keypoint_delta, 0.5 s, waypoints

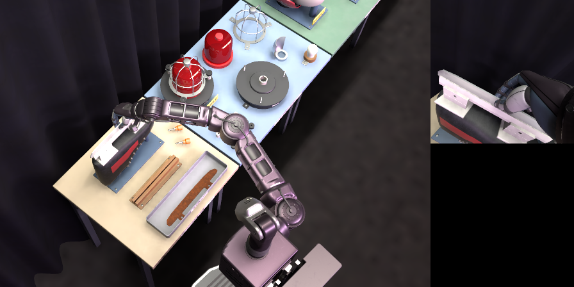R -260 1637 895, -26 95 -16, -78 -10 62, 0, tips 13 34 104, 20 45 105, 6 44 106, -8 35 47, -18 35 43. Base. Camera 1922, 4 89 45, 100 -4 0

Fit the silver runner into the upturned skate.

R501506499503500498496499503t499500500i500500500m499500500r500501500l500500500 B500500500
